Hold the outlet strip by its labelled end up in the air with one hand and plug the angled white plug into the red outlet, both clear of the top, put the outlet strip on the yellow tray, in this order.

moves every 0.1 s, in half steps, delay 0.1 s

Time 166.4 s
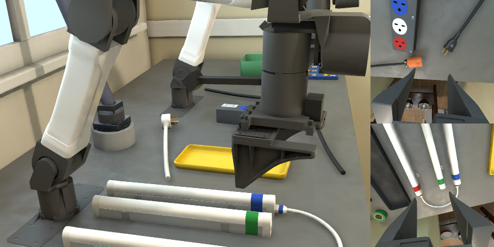C520 R516571392501600500537499593075 L569571531500600499535501594075

hold
R507502513500494497500
R518504531503484494500
R528508555503472491500
R538510576503460486500
R541512593504452484500
R543512602504448482465
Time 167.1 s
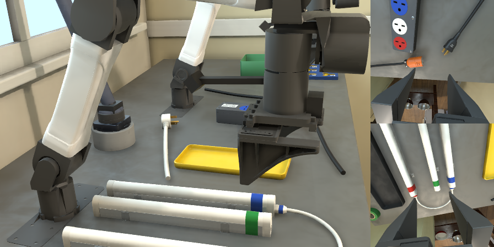C520 R518572401503600502525498597075 L569571531500600499535501594075

R542512609505446480500
R538514611505444480500
R532512614508444480500
R526512614508444480500
R521512617508444480500
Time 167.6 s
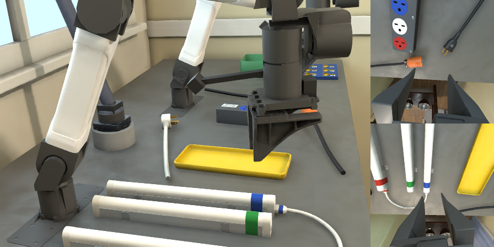C520 R523575420509599506495495600040 L569571531500600499535501594075

R514512619508444480500
R508512619508444480500 L496498496500500497500
R502512619510446481500 L487496488501500493500
R497510619511446480500 L474492481501500487500
R491510619512444481500 L461488474501500482500
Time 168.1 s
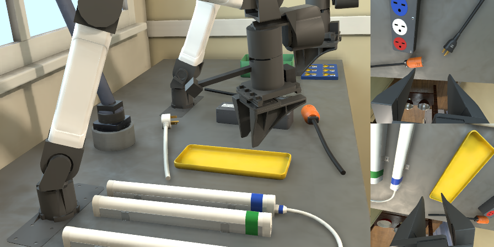C520 R523578444514598514459492591040 L568571530501600499536500593075

R484510621512444481500 L451488473500500477500
R477508622512444481500 L443490470499500475500
R470508621512444481500 L437494470498500470500
R463506620514444483500 L433500472495498468500
R459506615514444483500 L430506477494498466500
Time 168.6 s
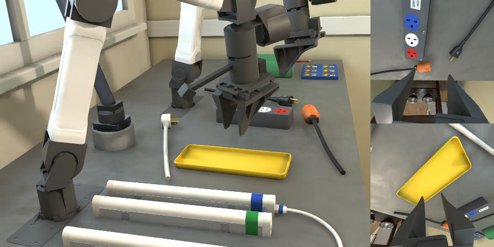C520 R517580466515596525430492571040 L555569525512599499540496591075

R453504613515444484500 L432512482489496465500
R446504611515444484500 L435518484487496465500
R441504610517444486500 L437524487485494466500
R433504607517444486500 L443526490484494468500
R429504603517444486500 L452528492481494471500
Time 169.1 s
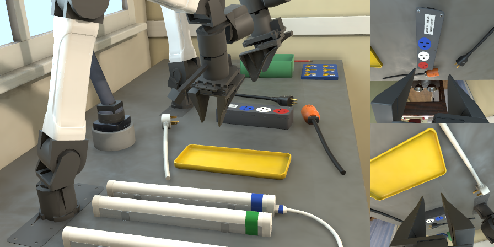C520 R505582486511593535410494544040 L538572523528596492543494590075

R423504598518446487500 L462528494481494474500
R421502591518448487500 L469528495481494476500
R425502581518452487500 L476528493483494478500
R431500569517456488500 L481524493484494482500
R443498559515462490500 L487520493486494483500
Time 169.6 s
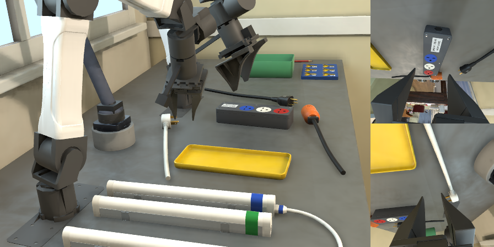C520 R489584502503589545401497513040 L528579524540590483543497590075

R454496548514470491500 L493516493487494488500
R468496536511478494500 L497510494490494490500
R482496524510486496500
hold
R500496511506494497500
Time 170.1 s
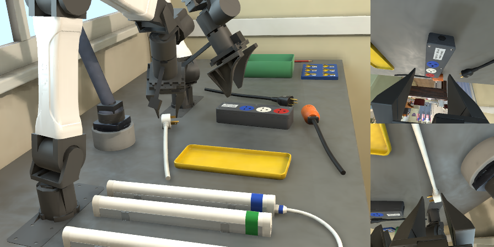C520 R481584508499587549400500498040 L526582523544587479542500591075

R502496507
hold
hold
R497500511504496498500 L504510504500498500500
R493508521508494500500 L505528513502496504500
R489518534513492498500 L503544517502496507500
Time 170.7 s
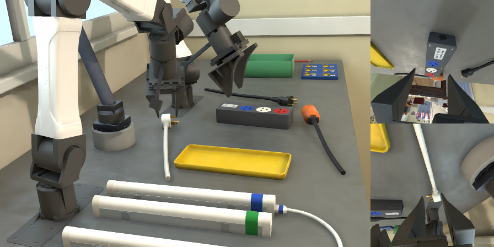C520 R481584509499587550400500496040 L526582524545587480541500591075

R487526543516490498500 L502556516502498507500
R490532543516492498500 L502560507
R495534537516494498500 L501558499497502503500
R501534528 L503552491
R502532521 L505544489
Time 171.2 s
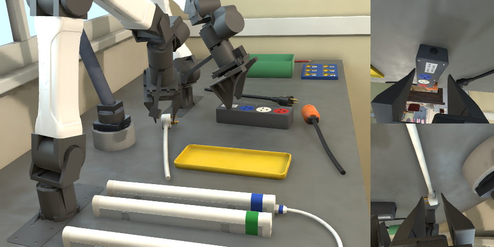C520 R478590513496584554400501492040 L526593528541590484538499592075

R503526517 L507536487
R503522514 L508528486
R505516513 L510518487
R503510511 L508510489
R502504510
